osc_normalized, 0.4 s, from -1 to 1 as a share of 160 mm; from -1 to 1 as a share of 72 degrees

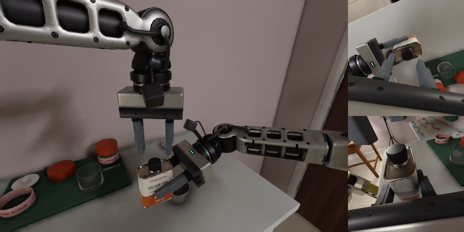R 411 -65 140, -16 92 -34, 99 17 0, 44. L 409 -66 241, 0 0 -100, 35 94 0, 46. Base. Camera 129 -26 427, 89 -26 -38, -28 -96 0

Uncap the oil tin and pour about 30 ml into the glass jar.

[0.000, 0.000, 0.000, 0.000, 0.000, 0.000, 0.39, 0.006, 0.014, -0.172, 0.008, 0.005, 0.000, 0.16, 0.000, 0.000, 0.000]
